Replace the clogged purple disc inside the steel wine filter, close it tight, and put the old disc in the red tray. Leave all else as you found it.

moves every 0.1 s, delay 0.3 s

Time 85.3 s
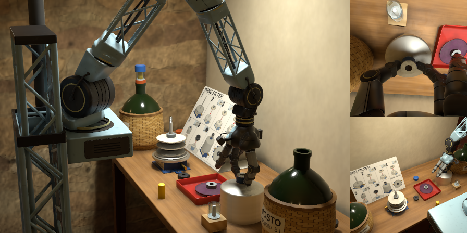C515 R554660639500600500459500591034t500470675i530610669m500527677r470614666e499492613

R494464510i500501499r500492504
R490465519500501500500
R486470526500502500500r500493503
R482471535500502501500r500493503
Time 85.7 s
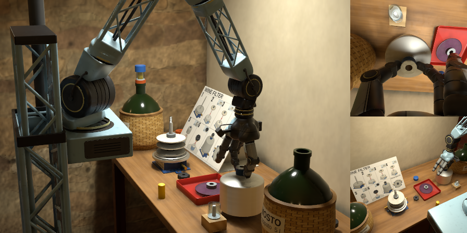C515 R553651641500600500459500591033t500471675i530604673m500527678r470605671e494489613

R478469541500502501500
R477467545500502500500
R476466546500502500500
R476466546501502501500
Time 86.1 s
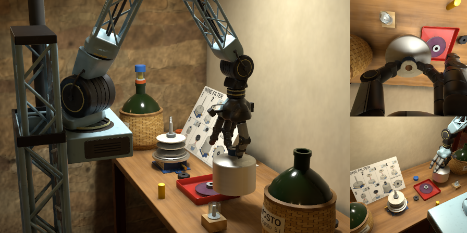C515 R547638653500600500461500592033t500471675i530603673m500528678r470596675e482480621

R475466546501502501500
R475468546501502501500
R475469548501502501500
R475471549501502501500
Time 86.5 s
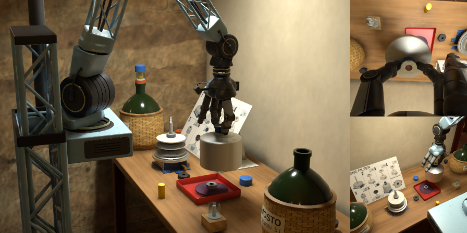C515 R537625672501600500464501593033t500471675i530603673m500528678r470595676e468473633

R475473549500502501500
R474475550500502501500
R474477551501502501500
R473479552501502501500
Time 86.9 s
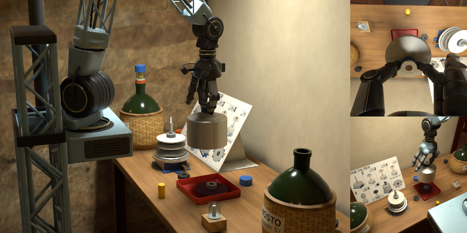C515 R526613692501600499467501594033t500471675i530603673m500528678r470595676e454469644

R473481552501503501500
R473483553e508501503
R473484553501502501500
R473485551501502501500
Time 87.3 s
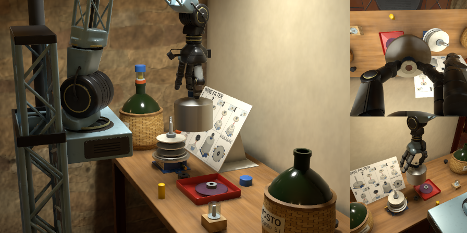C515 R515604714500600499470501595033t500471675i530603673m500528678r470595676e447468649

R474486548501502501500
R478488541
R483493533501502501500
R487503525
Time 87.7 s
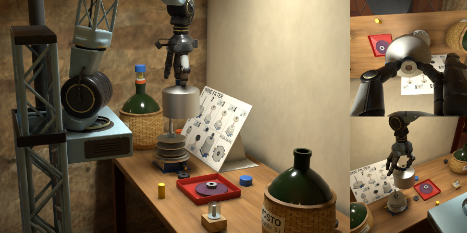C515 R504598736500600499473501596033t500471675i530603673m500528678r470595676e452468651

R490513519
R494523511
R498529504
R500531499
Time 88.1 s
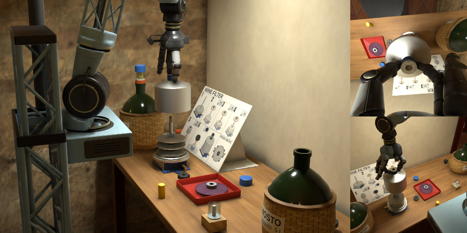C515 R497598749500600499475501597033t500471675i530603673m500528678r470595676e461470655

R500529499e523509508
R500522500e518508507
R500515500e511505505
R499507499e504503503
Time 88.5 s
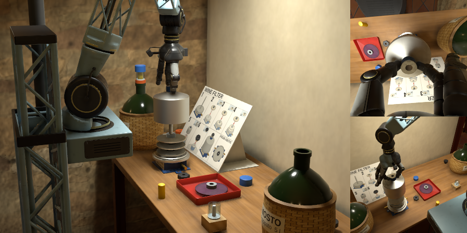C515 R496611751500600500475500597033t500471675i530603673m500528678r470595676e471474660

R500503499
hold
hold
hold
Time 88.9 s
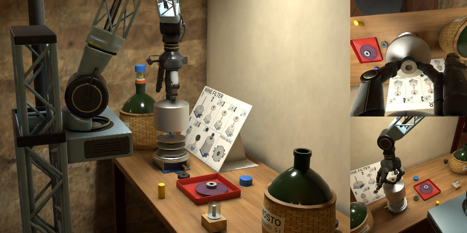C515 R496617751500600500475500597033t500471675i530603673m500528678r470595676e478477662

hold
R499506500
R499515499
R499524499
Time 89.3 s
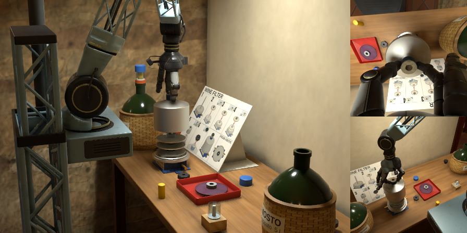C515 R497618751500600500475500597033t500471675i530603673m500528678r470595676e478477662

R500528499
R499528499
R499525500
R499523500
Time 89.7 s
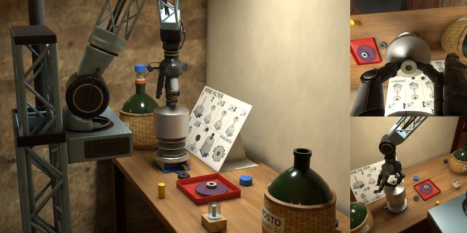C515 R496626751500600500475500597033t500471675i530603673m500528678r470595676e481479665

R500522499
R500520499
R499518500
R500515500
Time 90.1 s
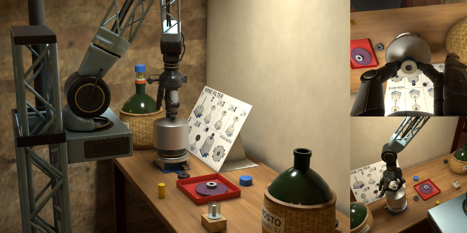C515 R496637751500600500475500597033t500471675i530603673m500528678r470595676e488484671

R500511500
R500506499e504504503
Re503503501
R500499500
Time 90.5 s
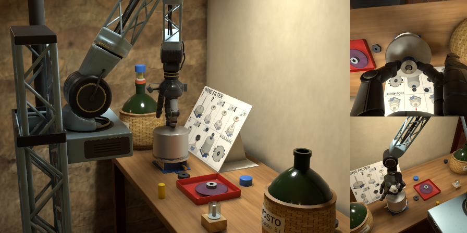C515 R496646751500600500475500597033t500471675i530603673m500528678r470595676e492487676

hold
hold
R500498500
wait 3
R500501500t500512496i500503498m500480493
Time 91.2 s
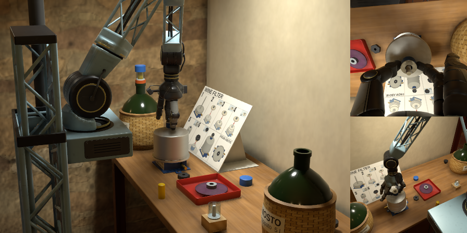C515 R496647751500600500475500597033t500471675i530603673m500528678r470595676e493488677

Rt500502499i500501500m500496499
Rt500499500m500501500
hold
R500500499499499500500t500499500i500500501
R500499500i500501500m500501500
R500492500500500500500t500496500m500504500r500504498
R500482500500501500500t500491500i500512492m500508500r500515492
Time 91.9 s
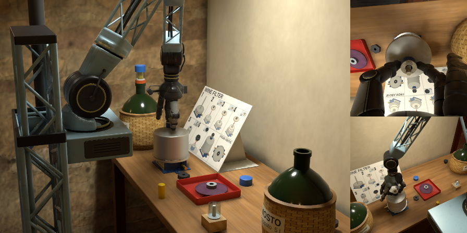C515 R496647751500600500475500597037t500469675i530603673m500530678r470595676e494489677

R500471499t500489500i500513491m500508500r500520489
R500465500t500494500i500511492m500505500r500519488
R501465499500499500500i500510492r500515489
R501470497500497500500i500509492r500510492
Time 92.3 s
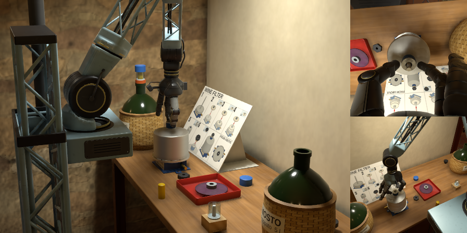C515 R496642751500600500475500597048t500463675i530609670m500535678r470603672e492487675

R502479492500491500500i500507494r500507495
R504489488500485500500
R505499484500480500500i500502498
R506505481500476500500
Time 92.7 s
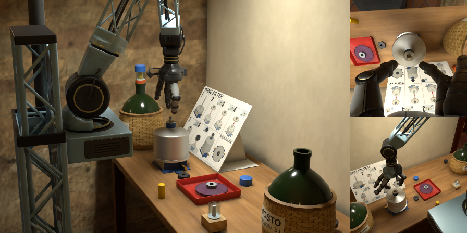C515 R497628750501600500472500596056t500459675i530622660m500538678r470622659e484481667

R508509476500470500500
R509511472499466500500e519507477
R509512471500464500500r500500499
R509512471500463500500
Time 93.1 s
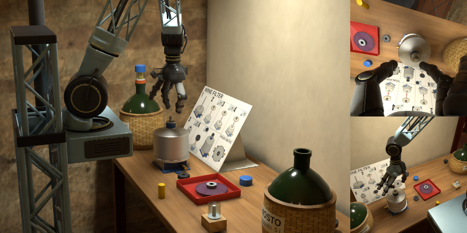C515 R499628743500600501443500582056t500459675i530624657m500538678r470624657e484480660

R509511470500463500500r500501499
R510512470500463499500
R510515470500464499500
R509518472500465499500
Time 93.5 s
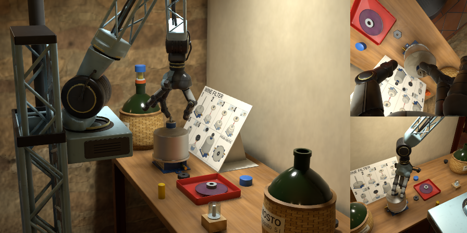C515 R502633730500600500409500540056t500459675i530624657m500538678r470624657e492483649

R507525475500469500500
R506532479499473500500e531523490
R505537485499480500500e531523500
R504540489500486499500e528522509
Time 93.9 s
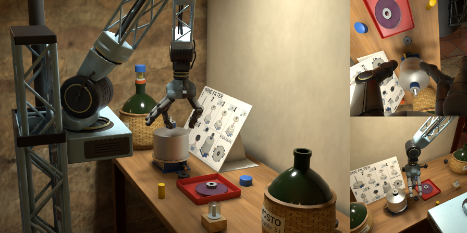C515 R506640718500600501401500488056t500459675i530625657m500538678r470625657e500488637

R501541493500492499500
R500541496500496499500
R500537498
R500530499e519520518
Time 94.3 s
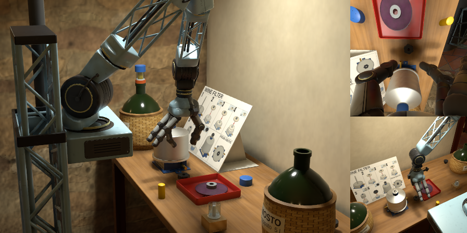C515 R508656712500600500408500461056t500459675i530625657m500538678r470625657e513498636

R500521500500500500500e514516512
R500515500e509511509
R500508500e505506506
R500504500e503503503
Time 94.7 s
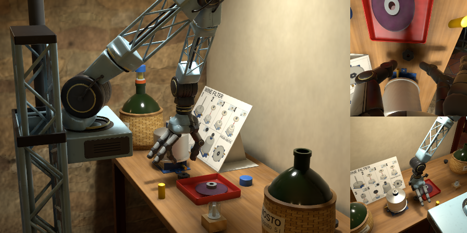C515 R508671711500600500409500459056t500459675i530625657m500538678r470625657e523507644

Re500501502
hold
hold
hold
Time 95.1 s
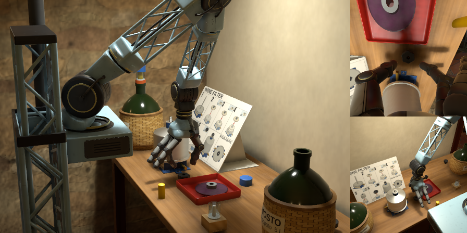C515 R508674711500600500409500459056t500459675i530625657m500538678r470625657e526511647

hold
R500509500
R500518500
R500524500e515520511
R499524499e516521510
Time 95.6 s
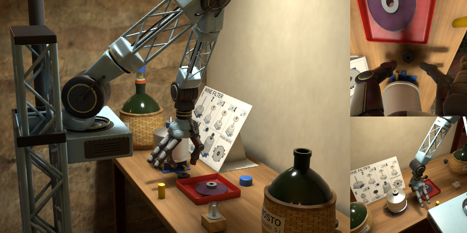C515 R508674711500600500409500459056t500459675i530625657m500538678r470625657e525511647

R499520499e512518509
R500515500t500501501m500498500e508512507
R500509500t500504501m500495500e505509504
R500504500e503505502
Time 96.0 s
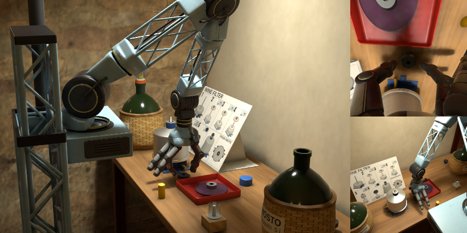C515 R508683711500600500409500459056t500459675i530625657m500538678r470625657e531518651

R500501500t500505500m500495500e501502501
Rt500506500m500495500e500501501
R500500500t500506500m500495500
Rt500502500m500495500
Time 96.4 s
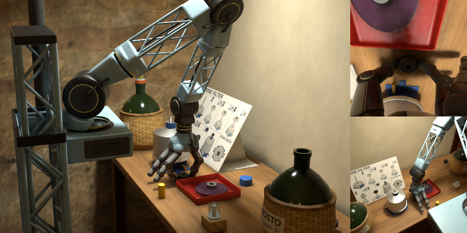C515 R508688711500600500409500459049t500462676i530625657m500535678r470625657e534522653

Rt500504498i500499501m500494498r500498501
Rt500508497i500494505m500487496r500493506
Rt500512496i500493506m500482494r500493506
Ri500492506r500492506
